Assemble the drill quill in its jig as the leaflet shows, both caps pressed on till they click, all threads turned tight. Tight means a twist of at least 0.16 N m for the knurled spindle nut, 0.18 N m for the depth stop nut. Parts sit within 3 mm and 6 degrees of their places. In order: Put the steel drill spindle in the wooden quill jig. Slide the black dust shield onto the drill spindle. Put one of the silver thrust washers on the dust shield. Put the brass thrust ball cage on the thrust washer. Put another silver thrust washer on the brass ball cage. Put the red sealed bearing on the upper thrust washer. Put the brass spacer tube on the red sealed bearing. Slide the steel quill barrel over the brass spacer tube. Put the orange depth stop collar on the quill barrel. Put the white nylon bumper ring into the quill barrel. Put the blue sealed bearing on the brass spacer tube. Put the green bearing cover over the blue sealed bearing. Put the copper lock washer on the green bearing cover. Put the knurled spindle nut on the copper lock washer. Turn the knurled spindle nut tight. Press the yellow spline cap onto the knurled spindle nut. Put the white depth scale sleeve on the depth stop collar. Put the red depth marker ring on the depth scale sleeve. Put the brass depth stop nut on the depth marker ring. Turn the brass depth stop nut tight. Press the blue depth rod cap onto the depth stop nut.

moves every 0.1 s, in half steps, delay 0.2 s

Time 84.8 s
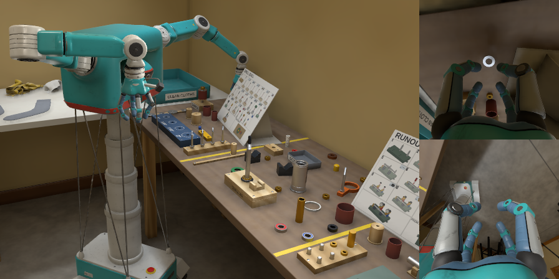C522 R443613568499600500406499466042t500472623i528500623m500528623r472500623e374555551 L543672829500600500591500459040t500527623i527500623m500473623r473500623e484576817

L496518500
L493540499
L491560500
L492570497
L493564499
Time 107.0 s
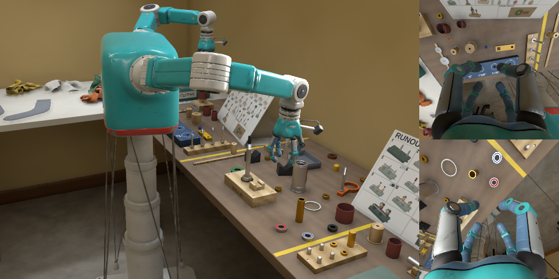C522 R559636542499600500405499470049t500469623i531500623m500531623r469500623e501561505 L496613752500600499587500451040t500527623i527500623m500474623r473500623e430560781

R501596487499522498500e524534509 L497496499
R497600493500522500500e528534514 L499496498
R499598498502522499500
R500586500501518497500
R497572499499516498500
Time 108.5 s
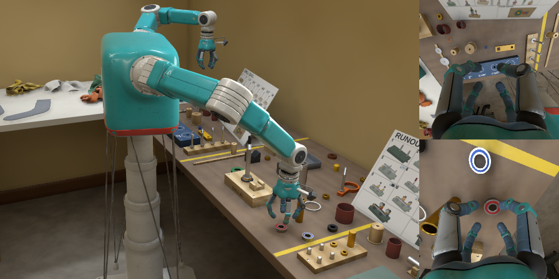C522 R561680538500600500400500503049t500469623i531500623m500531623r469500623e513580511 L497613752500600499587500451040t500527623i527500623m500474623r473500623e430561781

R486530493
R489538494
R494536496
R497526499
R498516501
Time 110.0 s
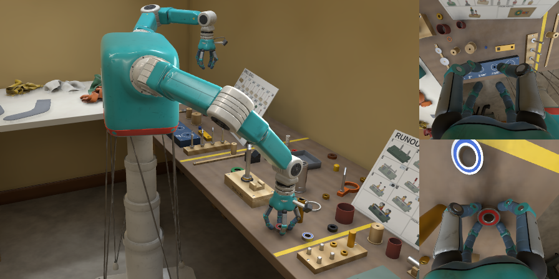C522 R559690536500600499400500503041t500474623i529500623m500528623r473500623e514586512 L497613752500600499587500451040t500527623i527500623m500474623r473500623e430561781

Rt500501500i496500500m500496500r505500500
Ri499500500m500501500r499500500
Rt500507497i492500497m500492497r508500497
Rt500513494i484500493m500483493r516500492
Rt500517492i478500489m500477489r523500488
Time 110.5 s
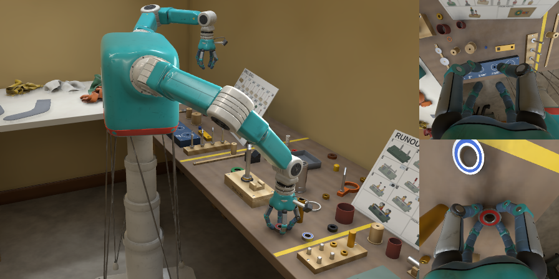C522 R559690537501600500400501503037t500476623i526500623m500526623r475500623e514586512 L497613752500600499587500451040t500527623i527500623m500474623r473500623e430561781

R497500499i479500490m500478490r522500489
R497496499i480500491r521500490
R497480499
R500460500
R500434500
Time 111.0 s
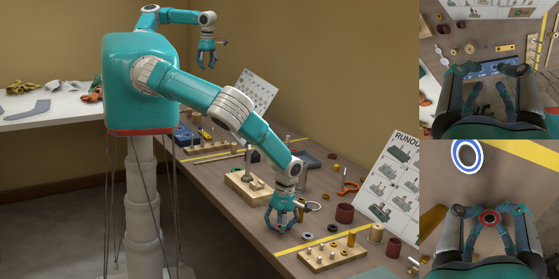C522 R559690536500600500400500503032t500478622i524500622m500524622r478500622e514586512 L497613752500600499587500451040t500527623i527500623m500474623r473500623e430561781

R498412501
R496400506e475442483
R494396516500498500500e476446486
R488402532500492500500e478452490
R483408545500484500500
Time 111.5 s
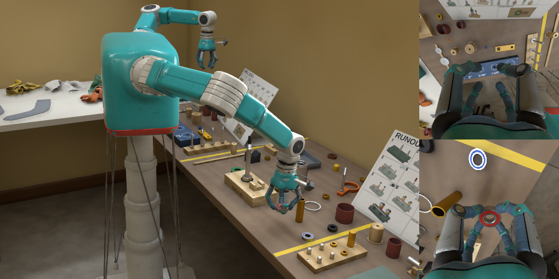C522 R559672537501600500400501503032t500478622i524500622m500524622r478500622e509575508 L497613752500600499587500451040t500527623i527500623m500474623r473500623e430561781

R476420561501482502500
R473430573501482502500
R470438581500480500500
R467444584500480500500
R468446586500482500500
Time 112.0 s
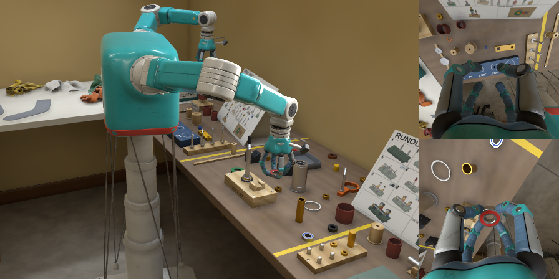C522 R553648553500600500401500489032t500478622i524500622m500524622r478500622e505566507 L497613752500600499587500451040t500527623i527500623m500474623r473500623e430561781

R468448586500482500500
R466450587500480500500e538486538
R466454587501480502500e540482541
R467462589501482502500
R466472587500484500500
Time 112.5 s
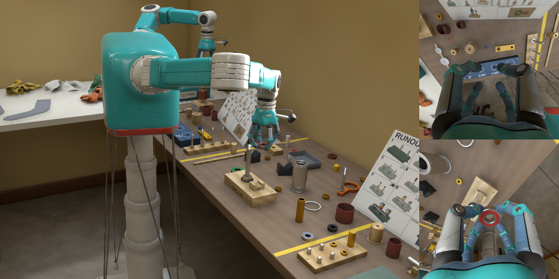C522 R545635576501600500404501471032t500478622i524500622m500524622r478500622e512562513 L497612752500600499587500451040t500527623i527500623m500474623r473500623e430560781

R469484579500484500500
R474496564500488500500
R481504546500492500500
R489506529500494500500
R495506513503496501500
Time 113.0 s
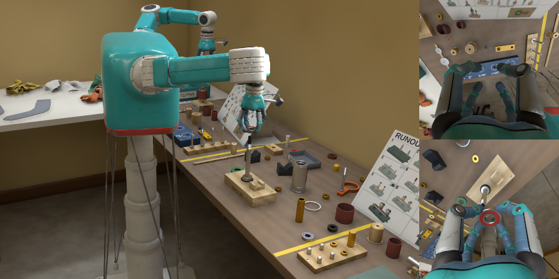C522 R537631597501600500409500458032t500478622i524500622m500524622r478500622e524561527 L497613752500600499587500451040t500527623i527500623m500474623r473500623e430560781

hold
R499500498
hold
hold
hold
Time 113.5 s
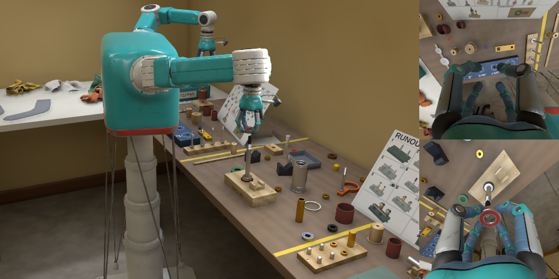C522 R537632600500600501410500456032t500478622i524500622m500524622r478500622e526562530 L497613752500600499587500451040t500527623i527500623m500474623r473500623e430560781

hold
R503508503497500499500
R509520505
R506528504
R503530501
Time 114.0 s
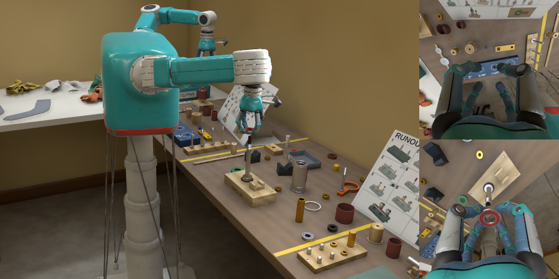C522 R537634600500600500410500456032t500478622i524500622m500524622r478500622e527563531 L497613752500600499587500451040t500527623i526500623m500474623r473500623e430560781

R500530500
R498530501
R498530501
R497532499e505510507
R497532499e505510507
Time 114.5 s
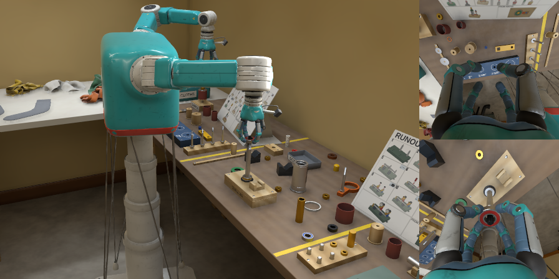C522 R538643600500600499410500456032t500478622i524500622m500524622r478500622e529567532 L497613752500600499587500451040t500527623i527500623m500474623r473500623e430560781

R497528499e504518505
R498530501e504522500
R500530500e505520507
R500530500
R497526499
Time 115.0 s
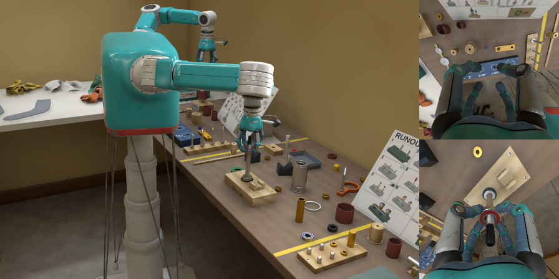C522 R538652600500600499410500456032t500478622i524500622m500524622r478500622e530572534 L497612752500600499587500451040t500527623i527500623m500474623r473500623e430560781

R500512500
R500502500
hold
hold
R499498498t500507497i489500496m500489496r511500496
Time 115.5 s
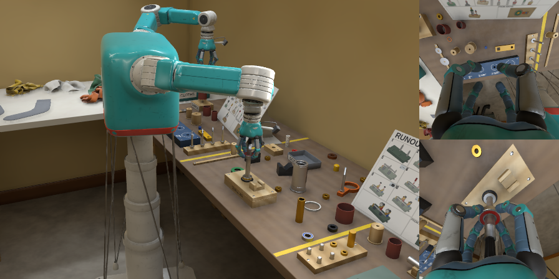C522 R538657600500600499410500456032t500478622i524500622m500524622r478500622e531575535 L497613752500600499587500451040t500527623i527500623m500474623r473500623e430561781

R499500498t500500499i499500500m500499500r501500500
Rt500499500i501500500m500501500r499500500
Rt500498500i502500500m500502500r498500500
R498480501t500497500i503500499m500503499r497500499
R498456501t500496500i504500500m500503500r497500500
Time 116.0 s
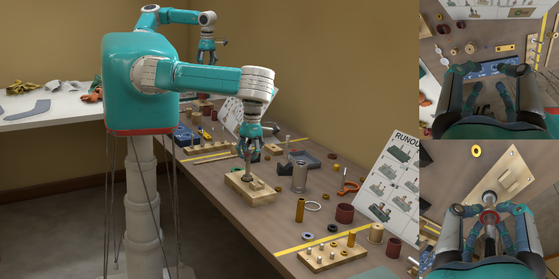C522 R538657600500600499410500456036t500477622i525500622m500526623r475500623e531575535 L497613752500600499587500451040t500527623i527500623m500474623r473500623e430561781

R498430501t500495500m500502500r496500500
R499412498t500496501m500502501r496500501
R507400490i502500501
R515404478
R536438452500498500500t500499500m500501500e467468460
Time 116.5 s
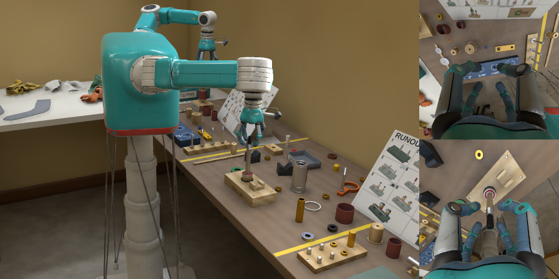C522 R538641600501600500410500456045t500471623i529500622m500529623r471500623e529568533 L497613752500600499587500451040t500527623i527500623m500474623r473500623e430561781

R556478428r499500500e464486453
R563512415500498500500e467506455
R562532418e474512466
R560544423500498500500
R558550424
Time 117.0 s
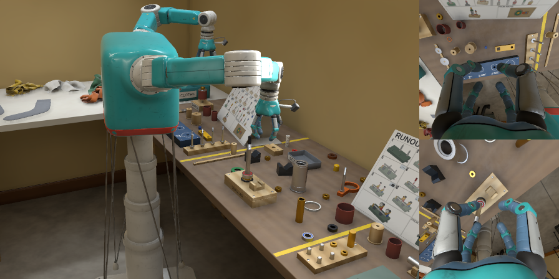C522 R551633584500600500411500455048t500469623i530500623m500530623r470500623e521562522 L497613752500600499587500451040t500527623i527500623m500474623r473500623e430560781

R558554424
R557554425499498498500
R556554428
R554552430500498500500
R547548438
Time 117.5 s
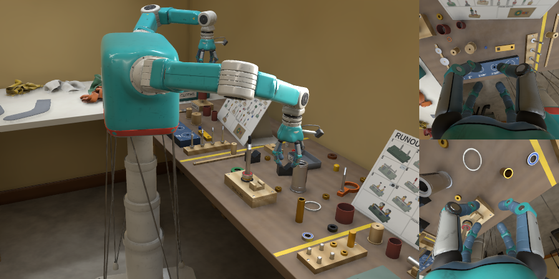C522 R566647563500600500411500453048t500469623i530500623m500531623r469500623e518568517 L497613752500600499587500451040t500527623i527500623m500474623r473500623e430561781

R537544449
R525538467499498498500
R514530483
R506518493
R499506498
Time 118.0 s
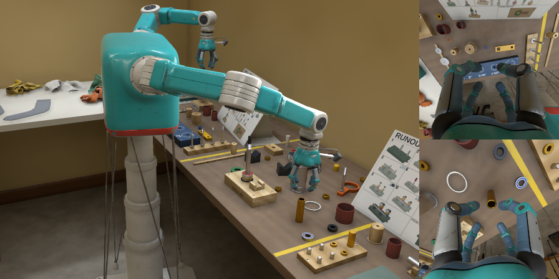C522 R577660550500600500412500452048t500469623i530500623m500531623r469500623e520576518 L497613752500600499587500451040t500527623i527500623m500474623r473500623e430561781

R497500499
hold
hold
R496510500
R490526498
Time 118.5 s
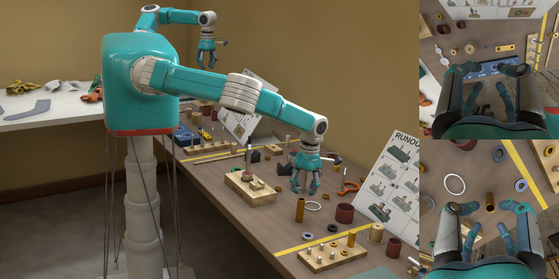C522 R577662549500600499412500452048t500469623i530500623m500531623r469500623e520578518 L497613752500600499587500451040t500527623i527500623m500474623r473500623e430561781

R490538498502500499500
R493540499
R496536500
R497526499
R499514498
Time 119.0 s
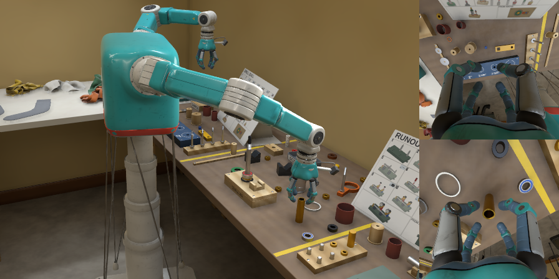C522 R576670549500600500412500452048t500469623i530500623m500531623r469500623e520581519 L497613752500600499587500451040t500527623i527500623m500474623r473500623e430561781

hold
hold
R498496501
Rt500504500i496500500m500496500r504500500
Rt500505500r505500500
